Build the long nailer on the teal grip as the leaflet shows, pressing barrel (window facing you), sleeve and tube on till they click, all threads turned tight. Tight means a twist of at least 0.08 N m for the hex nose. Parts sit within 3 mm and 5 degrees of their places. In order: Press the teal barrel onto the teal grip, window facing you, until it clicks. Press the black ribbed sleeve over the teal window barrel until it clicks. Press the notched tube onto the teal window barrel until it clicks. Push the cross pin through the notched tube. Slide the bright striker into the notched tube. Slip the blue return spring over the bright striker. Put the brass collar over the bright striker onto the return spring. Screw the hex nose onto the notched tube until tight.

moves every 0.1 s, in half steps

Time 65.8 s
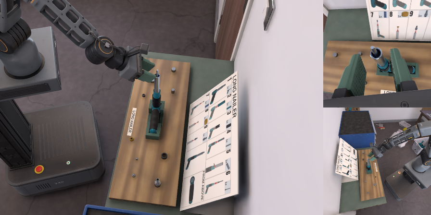C556 R494708423579561507508500400039e393630451

R445568463
R465586456
R477598451501500503500
R478596452
R476594453499500502500
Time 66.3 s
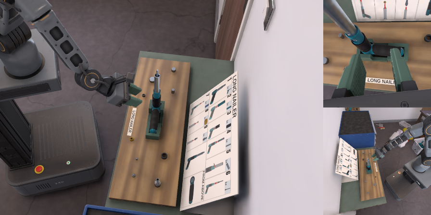C556 R484731411578562507508501400039e400635440

R477594451498500504500
R477596451
R477594454
R479584459501500503500
R483570464
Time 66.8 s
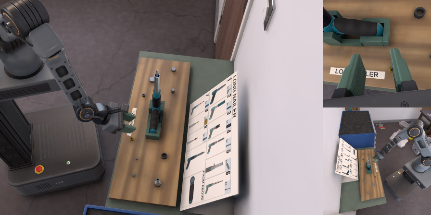C556 R478755399577564507508500400039e409650424

R488552473
R491534484
R495516493
hold
hold
